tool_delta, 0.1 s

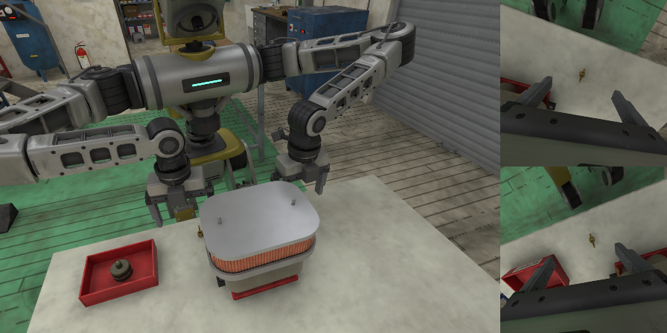R -160 445 424, 1 100 1, 98 -1 18, 110. L 102 446 486, -2 100 1, 92 1 38, 110. Base. Camera 521, -2 59 81, 100 3 0

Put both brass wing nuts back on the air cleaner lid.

R503519521501499490500 L504495520499499513500 B500500500
